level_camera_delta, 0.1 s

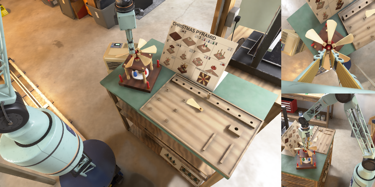R -140 646 785, -6 100 1, 12 2 -99, 21. Base. Camera 903, -11 81 58, 99 13 0

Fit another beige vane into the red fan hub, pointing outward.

R494494499499500495500 B500500500
